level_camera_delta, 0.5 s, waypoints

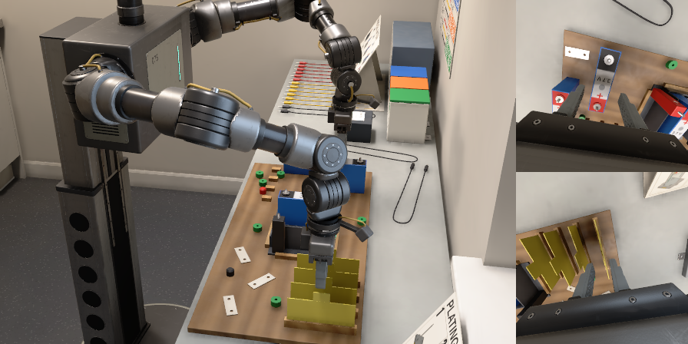R 127 851 1106, 0 100 0, -19 0 -98, 28. L 241 850 1726, 1 100 0, -18 1 -98, 62. Base. Camera 1009, 0 48 88, 100 1 0

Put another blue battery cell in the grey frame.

R500500500500500500500 L501541499499499500501 B500500500
